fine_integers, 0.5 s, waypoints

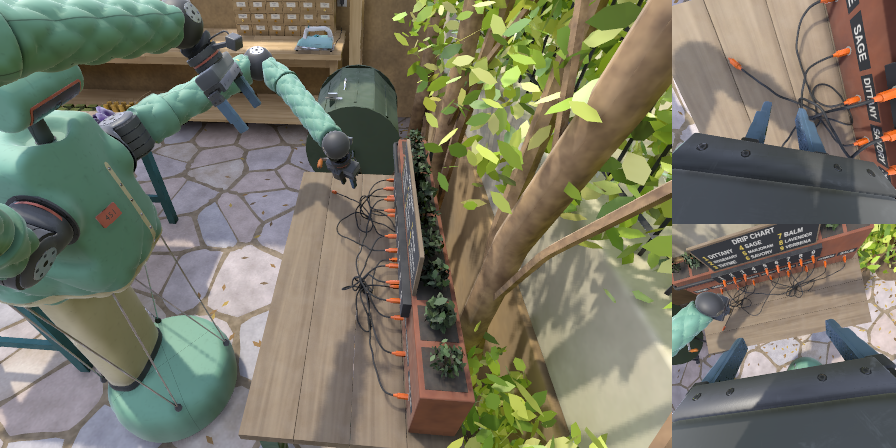R 555 34 1381, 50 0 -87, 1 -100 0, 110. L 766 365 956, 19 32 -93, 87 -50 1, 35. Base. Camera 817 -718 1761, -7 73 -68, 100 8 -1
55521,3442,138079,-30341,-101,-8132,11000,76614,36467,95629,-25267,-14596,-4917,3468,0,0,0

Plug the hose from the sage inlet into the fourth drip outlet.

55436,3521,138112,-30336,-98,-8135,11000,70470,46174,91712,-18281,-21864,-3268,3468,9,1,-1
